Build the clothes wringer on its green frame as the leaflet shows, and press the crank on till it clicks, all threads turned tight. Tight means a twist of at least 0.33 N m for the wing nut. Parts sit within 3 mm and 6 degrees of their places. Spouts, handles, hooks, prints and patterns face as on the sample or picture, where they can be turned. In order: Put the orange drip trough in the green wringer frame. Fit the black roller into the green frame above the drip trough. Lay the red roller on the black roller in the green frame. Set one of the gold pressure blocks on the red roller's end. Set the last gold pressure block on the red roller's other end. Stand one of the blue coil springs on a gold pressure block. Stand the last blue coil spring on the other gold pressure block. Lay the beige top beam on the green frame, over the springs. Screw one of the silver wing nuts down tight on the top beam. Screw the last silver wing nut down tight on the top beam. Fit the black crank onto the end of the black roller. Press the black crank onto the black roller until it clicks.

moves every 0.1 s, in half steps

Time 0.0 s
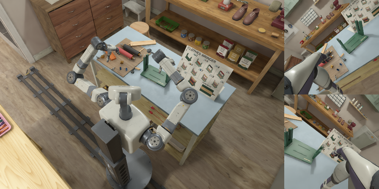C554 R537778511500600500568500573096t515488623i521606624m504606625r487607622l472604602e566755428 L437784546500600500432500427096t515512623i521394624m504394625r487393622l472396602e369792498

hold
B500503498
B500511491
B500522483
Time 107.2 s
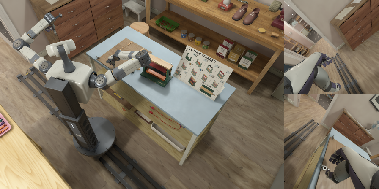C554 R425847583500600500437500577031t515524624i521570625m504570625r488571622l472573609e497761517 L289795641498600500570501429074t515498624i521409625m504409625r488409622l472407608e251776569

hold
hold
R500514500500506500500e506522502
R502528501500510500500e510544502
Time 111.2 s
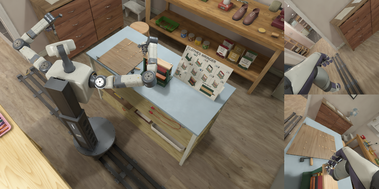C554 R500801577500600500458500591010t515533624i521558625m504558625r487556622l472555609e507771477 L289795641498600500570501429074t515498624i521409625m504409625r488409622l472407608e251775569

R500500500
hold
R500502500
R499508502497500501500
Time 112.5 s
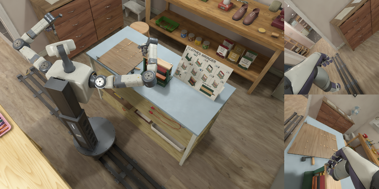C554 R500805577499600497458502591010t515533624i521558625m504558625r487556622l472555609e507772477 L289795641498600500570501429074t515498624i521409625m504409625r488409622l472407608e251775569

R500510500
R500510500
Rt500508498i499496499e499494497
R500502500t500503500i500499500m500499500r500499500
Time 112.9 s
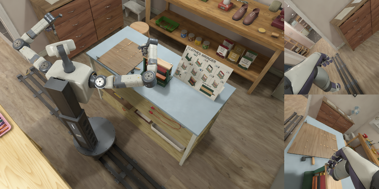C554 R500806577499600498458502591010t515533624i521558625m504558625r487555622l472555609e507772477 L289795641498600500570501429074t515498624i521409625m504409625r488409622l472407608e251775569

R500500500t500499500i500501500m500501500r500501500l500501500
R500500500t500497500i500504500m500504500r500504500l500504500
R497500501t500495500i500506500m500506500r500505500l500506500
R488496504503500499500t500485500i500516500m500517500r500519500l500521500
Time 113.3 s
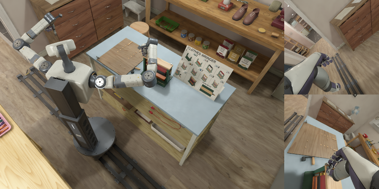C554 R500806577499600497458502591017t515530624i521562625m503562625r487559622l472559609e507771477 L289795641498600500570501429074t515498624i521409625m504409625r488409622l472407608e251775569

R476492508505500498500t500488500r500516500l500518500
R465494512t500493500m500510500r501513499
R463496518l501505500
R469500529m501500500
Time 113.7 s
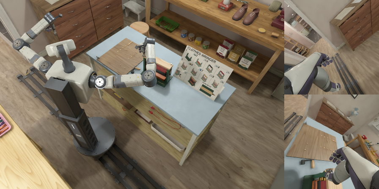C554 R494805579500600500458500591043t515518624i521575625m503576625r488576621l472577609e507770478 L289795641498600500570501429074t515498624i521409625m504409625r488409622l472407608e251775569

R480500541l500501500
R496500548
R514500546t501503500
R534502533t500504500
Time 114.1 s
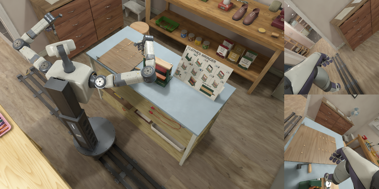C554 R493805587500600499458500591045t516516625i521575625m504576625r488576621l472578609e507767486 L289795641498600500570501429074t515498624i521409625m504409625r488409622l472407608e251775569

R547502518t499504499e497492518
R551502496t498504499e500498496
R545500479
R530502462t497499500
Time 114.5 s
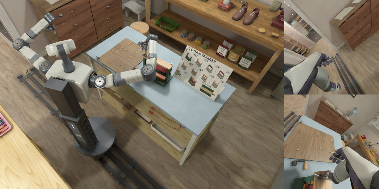C554 R500805588500600500458500591039t517522624i521575625m504576625r488576621l472578609e506767486 L289795641498600500570501429074t515498624i521409625m504409625r488409622l472407608e251775569

R514502452t498497500
R493500452t498496501
R476500458t499495501
R459500473t500495501
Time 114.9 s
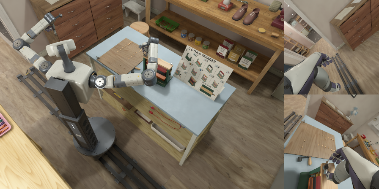C554 R501805579500600500458500591040t513520624i521575625m504576625r488576621l472578609e507771478 L289795641498600500570501429074t515498624i521409625m504409625r488409622l472407608e251775569

R452500492
R452500513t503497500
R460500530
R477500543t504501500
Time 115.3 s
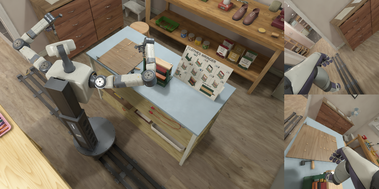C554 R493805580500600500458500591047t513514624i521575625m504576625r488576621l472578609e507770479 L289795641498600500570501429074t515498624i521409625m504409625r488409622l472407608e251775569

R494500549t504503500e495474541
R517500545t503505500e494476543
R533500537t502506500
R545502517t500506500
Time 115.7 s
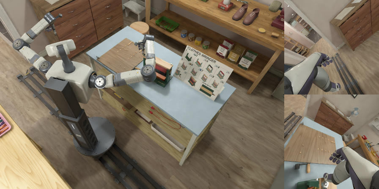C554 R494805588500600500458500591045t519515625i521575625m504576625r488576621l472578609e506766487 L289795641498600500570501429074t515498624i521409625m504409625r488409622l472407608e251775569

R548502499t498505500
R545502479t496503500
R534502464t495501499
R516502453t495498499
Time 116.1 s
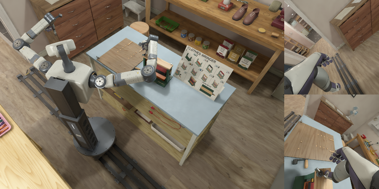C554 R502805586500600500459500591037t517523624i521575625m504576625r488576621l472578609e507768485 L289795641498600500570501429074t515498624i521409625m504409625r488409622l472407608e251775569

R496500451t497496500
R476500458t498494501
R462500472
R454500491t501495500
